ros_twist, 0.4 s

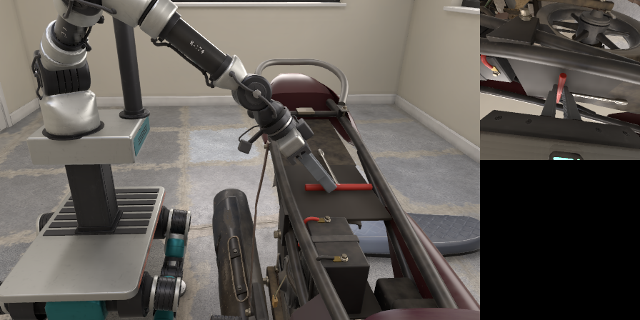R 269 640 741, 1 64 -77, -100 1 0, 14. Camera 988 416 1145, -90 3 -43, 4 100 0

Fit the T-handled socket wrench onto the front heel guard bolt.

twist: {linear: {x: 0.000, y: -0.030, z: 0.056}, angular: {x: 0.00, y: 0.00, z: 0.00}}
gripper: {position: 0.000}
